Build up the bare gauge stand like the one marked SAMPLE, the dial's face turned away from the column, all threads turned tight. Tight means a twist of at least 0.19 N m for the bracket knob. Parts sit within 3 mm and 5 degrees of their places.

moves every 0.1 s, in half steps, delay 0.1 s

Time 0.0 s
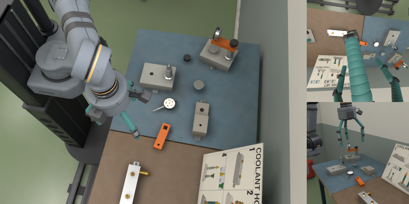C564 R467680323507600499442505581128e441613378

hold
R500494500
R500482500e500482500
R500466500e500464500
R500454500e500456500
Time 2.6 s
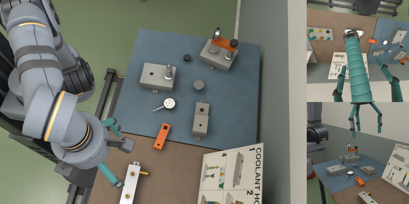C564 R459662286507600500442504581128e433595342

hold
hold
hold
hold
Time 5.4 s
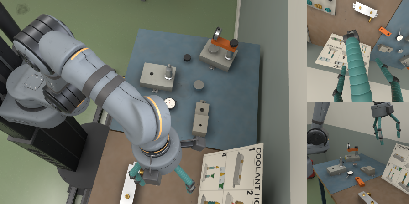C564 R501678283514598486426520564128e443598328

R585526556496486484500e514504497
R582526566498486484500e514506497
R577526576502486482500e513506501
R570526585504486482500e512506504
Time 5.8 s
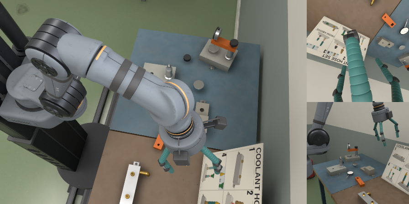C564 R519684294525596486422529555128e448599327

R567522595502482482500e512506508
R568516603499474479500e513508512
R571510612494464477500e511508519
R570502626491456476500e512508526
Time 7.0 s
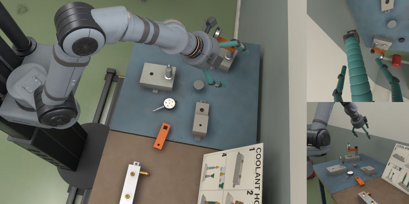C564 R552687376566572520430569483128e455605344

R469490612505468485500e489508523
R468492597504472488500
R468494582503478490500
R471496566504482492500
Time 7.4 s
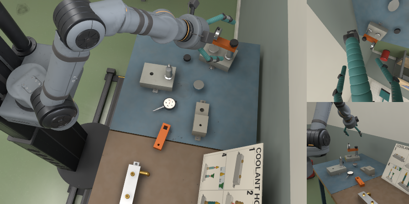C564 R546685402566564539444577468128e453607349

R477496547504486494500
R483500530503490497500
R492500514
hold
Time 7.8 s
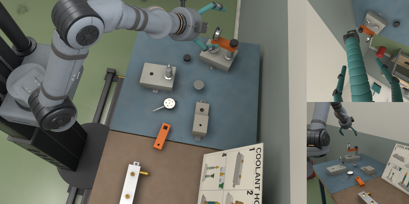C564 R542684411565561545450579465128e452607351

hold
hold
R499482496
R498472490500500500494e491472499
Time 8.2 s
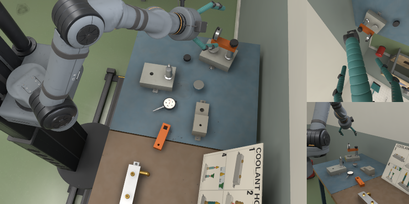C564 R542684411565561546450580465128e452607351

R496514478500500504500e506488498
R493570469501500508487
R496598459503500508500
R494606460504500505488
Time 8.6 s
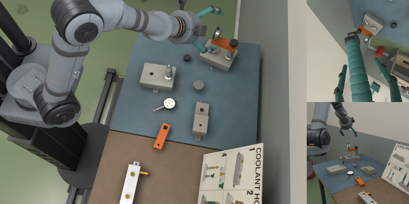C564 R541688407563562546448578465118e454606350

R492610467503500503500
R493610470503500501488
R497610474501502497500
R498610477499502496488
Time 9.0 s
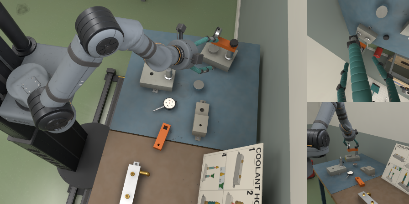C564 R539712399562563548446578468102e464617350

R498608484496500495500
R498604490493500494493e532586518
R498588494494500496500
R499566496
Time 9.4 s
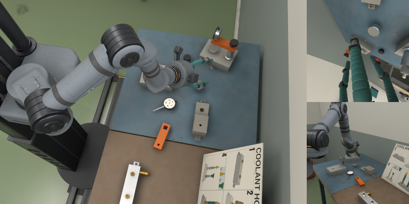C564 R539736396564561546449579466088e473635354

R498540501
R499518503
R501504502
R500502500
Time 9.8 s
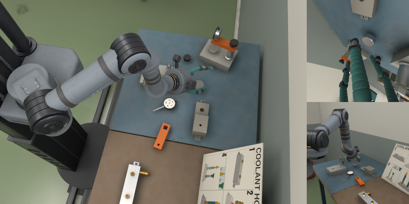C564 R539746395565561545450579465088e476644355

hold
hold
hold
R499516498497500499494
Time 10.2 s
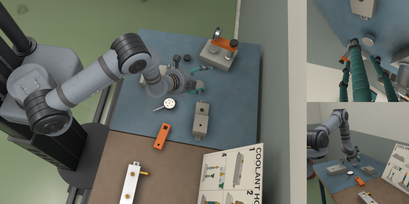C564 R539746395565561545449579465088e476644355

R499534496497498499487
R499546498499498498500
R501546497499500498489
R499536498
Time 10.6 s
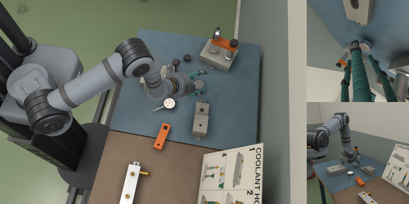C564 R538754395565561545450579464073e478650356

R500520500500500500500
hold
hold
hold
R500500500501500502470
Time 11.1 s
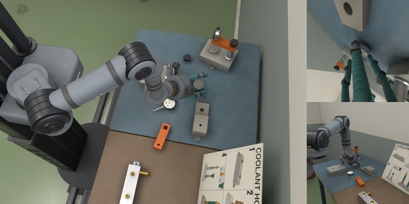C564 R539757395565561545451579464072e479654357

R500502500503502501500
hold
R499500498
hold
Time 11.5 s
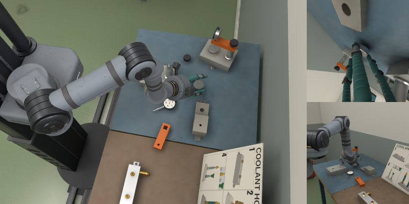C564 R539758395565561545450579465056e479655357

hold
hold
hold
R500474500
